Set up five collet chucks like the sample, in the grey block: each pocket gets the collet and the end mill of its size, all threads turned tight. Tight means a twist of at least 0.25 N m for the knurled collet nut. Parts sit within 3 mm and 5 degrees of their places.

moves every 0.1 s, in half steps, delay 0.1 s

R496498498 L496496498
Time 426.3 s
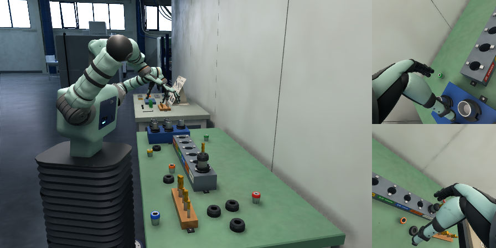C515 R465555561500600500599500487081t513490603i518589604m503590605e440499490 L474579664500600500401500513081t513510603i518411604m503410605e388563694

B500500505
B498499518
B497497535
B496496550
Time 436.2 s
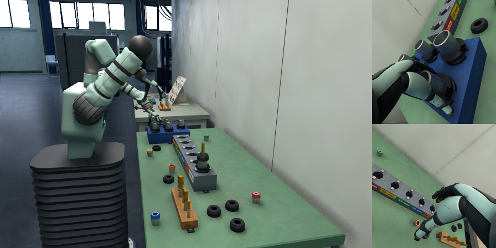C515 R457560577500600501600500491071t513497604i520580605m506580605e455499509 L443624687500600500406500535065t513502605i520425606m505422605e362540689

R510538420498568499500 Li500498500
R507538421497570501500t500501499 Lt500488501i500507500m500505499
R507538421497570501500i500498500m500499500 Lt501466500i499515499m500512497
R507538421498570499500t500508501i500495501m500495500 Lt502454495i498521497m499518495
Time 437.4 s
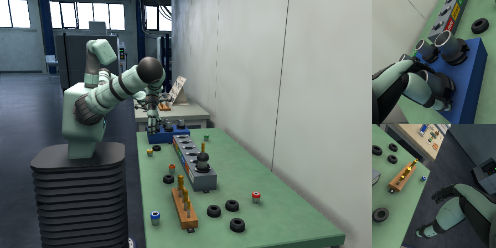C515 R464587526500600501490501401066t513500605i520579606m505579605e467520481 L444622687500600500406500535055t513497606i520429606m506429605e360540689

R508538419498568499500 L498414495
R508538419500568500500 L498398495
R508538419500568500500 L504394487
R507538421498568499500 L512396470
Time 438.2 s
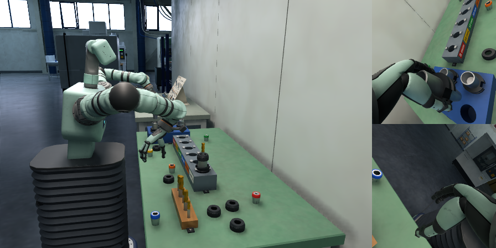C515 R468604491500600500408500461066t513500605i520579606m505579605e450537447 L449589676500600500406500535055t513497606i520430605m506429605e355537686

R507536421498566499500 L547488405
R507536421501568498500 L547496405
R507538421501568498500 L545496404
R507538421498568499500 L545496404e596490505
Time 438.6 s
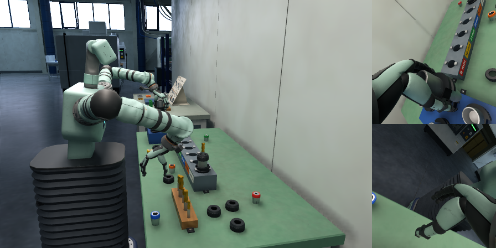C515 R471613474499600500401499513066t513500605i520579606m505579605e439540439 L460588656500600500406500535055t513497606i520430605m506429605e369535690

R507538423498566499500 L547496405e602486497
R508540426501564498500 L546494407e607486486
R507540432499558497500 L546496407e608490480
R505538445499548497500 L546494407e609490469
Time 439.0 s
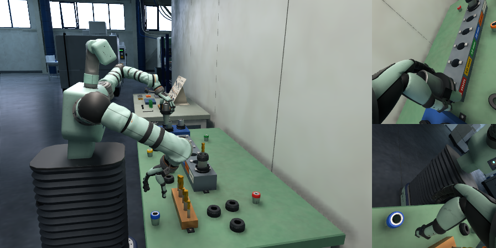C515 R473623457499600501421499561066t513500605i520579606m505579605e433542435 L470589635500600501406500535055t513497606i520430605m506429605e391533689

R501532462499532497500 L546496407e606490461
R499526479498518499500 L546496407e604494451
R499512493500508500500 L545494408e596494445
R496500498 L545494408e592496436
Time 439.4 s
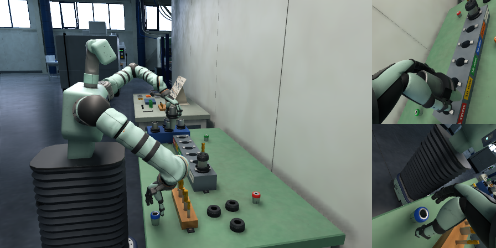C515 R474631448500600500440500580066t513500605i520579606m505579605e433544435 L481590614500600500406500535055t513497606i520430605m506429605e415531681

R496496500 L545494408e583494431
L545494408e577496424
L544494410e571500419
L544496410e566508416
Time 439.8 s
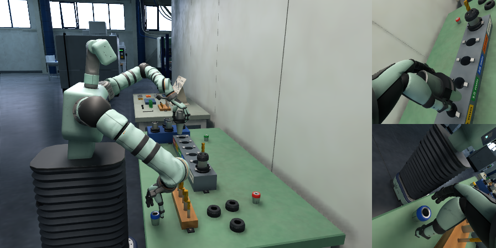C515 R474632447500600500441500580066t513500605i520579606m505579605e433544435 L492591594499600500406499535055t513497606i520430605m506429605e434530666

L546502411e562514415
L545510413e553518410
L539518425e544526419
L529528441e534532436
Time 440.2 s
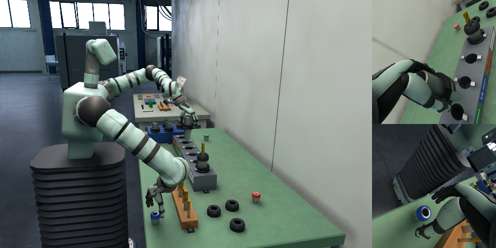C515 R474632447500600500440500580066t513500605i520579606m505579605e433544435 L503594573499600501406499535055t513497606i520430605m506429605e447533647

L518530464e523528453
L507526486e513526478
L501510498e507516490
Le504504493
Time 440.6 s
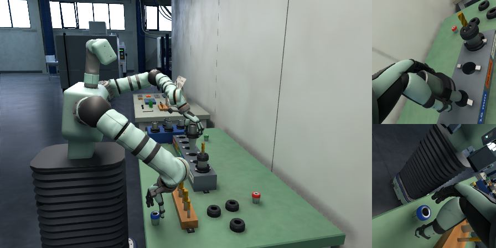C515 R475632447500600500440500580066t513500605i520579606m505579605e433544435 L508602564500600500406500535055t513497606i520430605m506429605e452539637

hold
hold
hold
hold
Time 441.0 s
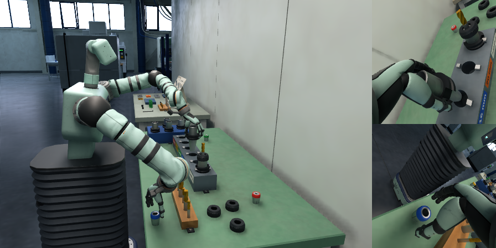C515 R474632447500600500440500580066t513500605i520579606m505579605e433544435 L508603564500600500406500535055t513497606i520430605m506429605e452539637

R496494503 L497490505
R494492504 L496490509
Lt504461493m499520495
hold
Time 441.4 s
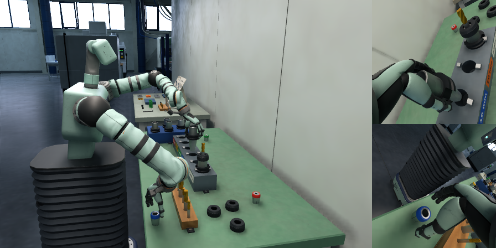C515 R474631447500600500441500580066t513500605i520579606m505579605e433544435 L508603565500600500406500535055t513497606i520430605m506429605e452540637

hold
L498504499
L498520499
L497534501
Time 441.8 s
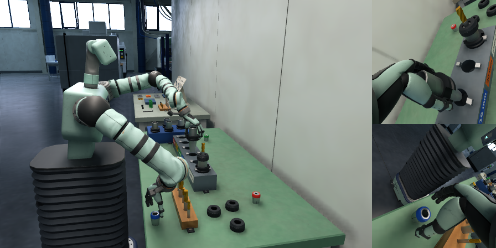C515 R474631447500600500440500580066t513500605i520579606m505579605e432544435 L508605564500600500406500535055t515497606i520430605m505429605e453540637

L497542501t501461493
L496544500
L495544502
L495534502
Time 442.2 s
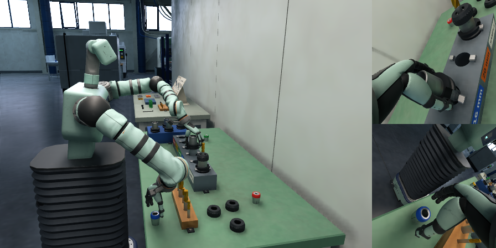C515 R474631447500600500440500580066t513500605i520579606m505579605e432544435 L509617564500600500406500535055t515497606i520430605m505429605e454548636

L496524500t500461493
L496516500
L496510503
L496502503
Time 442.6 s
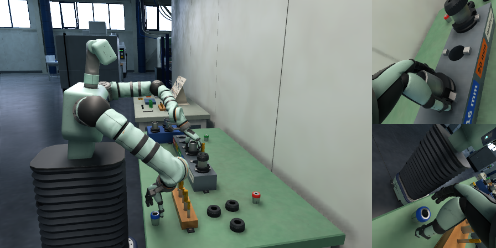C515 R474631447500600500440500580066t513500605i520579606m505579605e432544435 L508624564500600500406500535055t513497606i520430605m505429605e455553635

hold
hold
R498510504t500505500i500496500m500494500 L496498500t500480499i499511499m500510498
R497524505t500511500i500490500m500489500 L496496500t501500500i500500501m500501500
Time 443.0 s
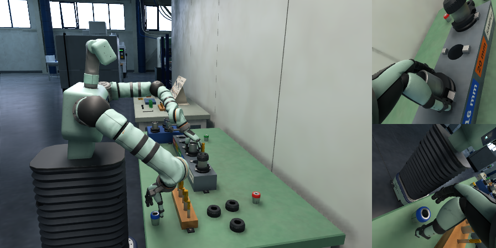C515 R474632447500600500440500580066t513500605i520579606m505579605e433544435 L508625564501600500406501535055t513498606i520430605m505429605e455554636

R496524503t500511500i500489500m500488500 L495492502t500501500i500499500m500499500
R497518501t500511500i500490500m500488500 L496488503t500501501i500499500m500499500e500488496
R497508501t500510500i500489500m500488500 L497476501t500501501i500499500m500499500
Rt500510500i500488500m500492500 L495460502t500502500i500498500m500498500
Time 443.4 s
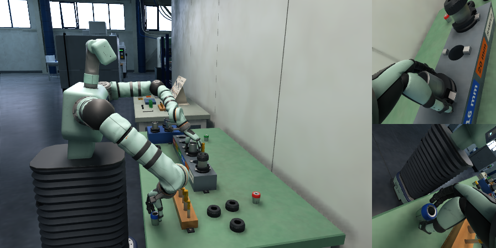C515 R474637448499600500440499580040t513513605i520566606m505564605e435546435 L508623564500600500406500535061t513501606i520427606m505427605e455553635

Rt500509500i500494500m500495500 L491442509t500507499i500488500m500487500
Rt500504500i500495500m500501500 L488430521500502500500t500508498i500486499m500483500
Rt501513496i499492497m500493497 L477432538500504500500t500507498m500487500
Rt502527490i498485495m499486494 L466440555499506502500i500494499
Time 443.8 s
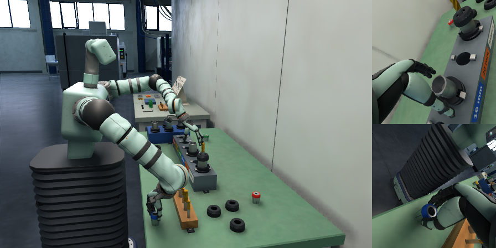C515 R474637448500600500440500580028t513519605i520559606m505559606e436546436 L506611567501600500407501536081t513507604i520415605m505413606e453545638

Rt503532487i498482494m499483493 L458456568499508502500t500502499
R496492503 L454470575500510500500
R498472504t504532487i498481494m500484494 L450484578502510501500t500501500
R501448507t503530488i498482494m500485494 L450494580501510503500
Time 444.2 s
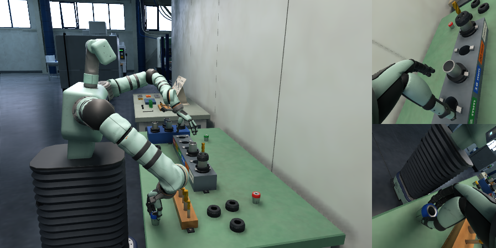C515 R474636448500600500440500580024t513521604i520558605m504557604e436546435 L498603582501600500409501542081t513510603i520412605m505410606e445539654

R505422527500502500500t503526490i498484495m500487495 L449498582501510503500e442492572
R511406550500504500500t502522493i498487497m500490497 L449500582501510503500
R519414579500506500500t502518494i498489497m500491497 L451502581499510502500
R527434600500508500500t502516496i498490498m500492498 L451502581499510502500
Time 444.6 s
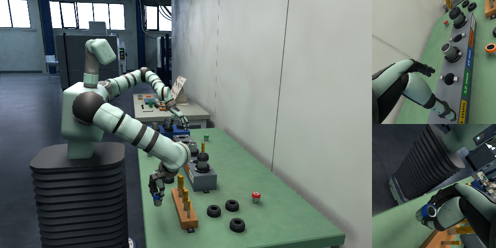C515 R476620456500600500442500582025t513520604i520558606m505557605e430541434 L487602599501600500413501549081t513510603i520412605m505410606e432537671

R531452613500508500500t501513497i499491498m500494498 L451502581502510501500
R533466619502508501500t501511497i499492498 L451504581502510501500
R534472621502508501500i499493498m500495498e557502526 L451502581501510503500
R532474621503508499500e562498533 L450502580501510503500
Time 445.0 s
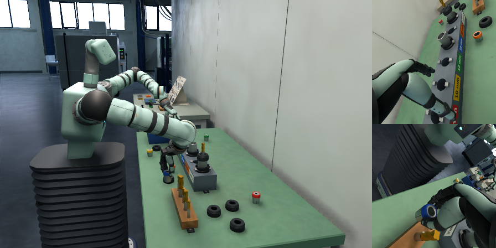C515 R484611481500600499447500585026t513519604i520557606m505557605e435540437 L477603617501600500417501555081t513510603i520412605m505410606e414538683

R532474621501510498500t502518495i499490497m500493497 L450502580500510500500
R533476623501510498500t503526492i498486496m500489496 L449500582500510500500
R533476623503508499500t503529490i498485495m500488495 L449500582501510503500
R534476621503508499500t503529490i498484495m500487495 L451502581501510503500
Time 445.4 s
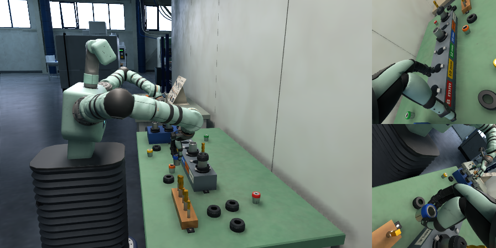C515 R491606507500600499453501588025t513519604i520557605m505556605e449540445 L466604634501600500421501561081t513510603i520412605m505410606e394538690

R534476621503510499500t503528490 L452504579500510500500
R534476621503510499500t503526491i498485495m500488495 L452504579500510500500
R532478621501508498500t502522493i498487496m499490496 L451506581501510503500
R532478621501508498500t502519495i498489497m499492497e557500588 L451510576501508503500
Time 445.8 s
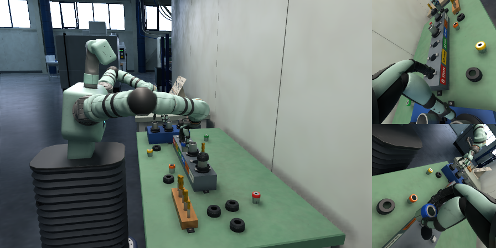C515 R499601534499600499458500591024t513519604i520557605m506556605e463541459 L456605652501600500426501567081t513510603i520412605m505410606e376537691

R533482619503510499500t502516496i498491498m499493498e550498594 L459522565500508500500
R531488613504510497500t502514497m500494498 L468534551500506500500
R524500587502508496500t501513497i499492498m500495498 L482536527
R516510559t501512497 L493530505
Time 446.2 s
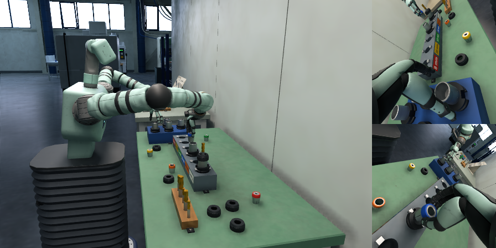C515 R506598559499600499464500593025t513519605i520557606m505556605e474541479 L448611665501600499430501571081t513510603i520412605m505410606e367537690

R508510529t501515496m500494498 L496516498
Rt501519495i499489497m500492497 L497502496502500501500
Rt502522494i498488497m500491497
Rt502523493i498487496m500490496
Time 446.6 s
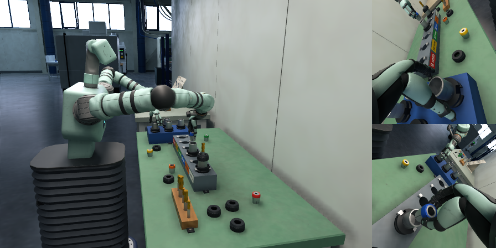C515 R508600565500600500465500594025t513519604i520557606m505556605e477542486 L448615665500600500430500571081t513510603i520412605m505410606e368537690

hold
Rt502522494m500491497
R499498497 L502498496
R500498496t502520494i498489496m500492497
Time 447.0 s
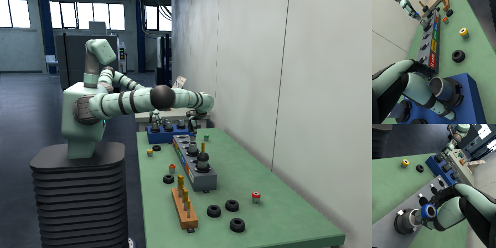C515 R508601565500600500465500594025t513519605i520557606m505556605e477542486 L448615665500600500430500571081t513510603i520412605m505410606e368537690

Rt501518495i499490497m500493497 L500496496
Rt501516496i499491498m500494498
R497496496
Rt501515496
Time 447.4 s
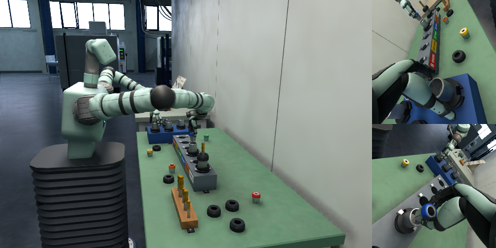C515 R508601565500600500465500594025t513519605i520557606m506556605e477542486 L448615665500600500430500571081t513510603i520412605m505410606e369537690

R499502497t501514497
R499514497
R497524496t501516496i498490497
R497530496
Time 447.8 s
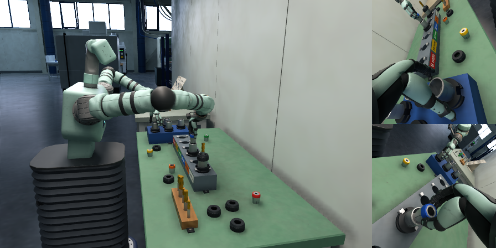C515 R508603565500600500465500594026t513519605i520557606m506556605e477543486 L448615665500600500430500571081t513510603i520412605m505410606e369537690

R499530497
R498524499t502518495m499493497
R496514498t502519495i499490497m499492497
R497504496t502520495i499489497
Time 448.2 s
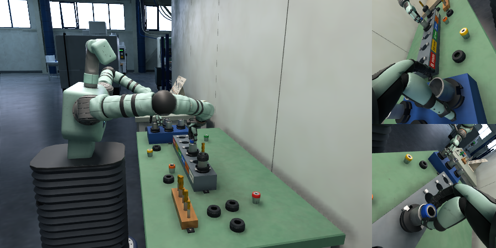C515 R508610565500600500465500594025t513519604i520557606m505556605e478547486 L448615665500600500430500571081t513510603i520412605m505410606e369537690

Rt502522493i499488496m500491497
hold
hold
Rt501513497i498492498m500495498 L499520497t500496501i500505500m500505499
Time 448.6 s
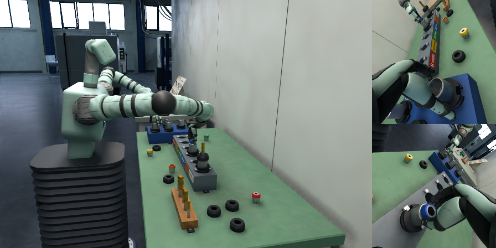C515 R508610565501600500465500594025t513519604i521557605m505556605e478548486 L448615665500600500430500571081t513510603i520412605m505410606e369537690

R499498497t500502500i499499500m500499500 L497544496t500491501i500510500m500510499
R499496497t500499500i500501500m500501500 L497544496t500487501i500510500m500511500
R499490497t500499500i500501500m500501500 L499532497t500487500i500507499m500513500
R497476496t500498500i500502500m500502500 L499516497t500489500i500508499m500512500
